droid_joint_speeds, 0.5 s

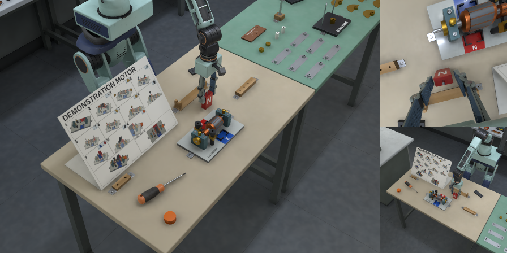R joints -5 48 -12 96 15 38 -14, 551 -32 66, 0 0 -100, -1 -100 0, 58. Torso joints 413. Base. Camera 1375 -1196 1301, -44 56 -71, 79 62 0

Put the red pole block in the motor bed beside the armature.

[0.00, 0.00, 0.00, 0.00, 0.00, 0.00, 0.00, 0.86, 0.000, 0.000, 0.000, 0.000]
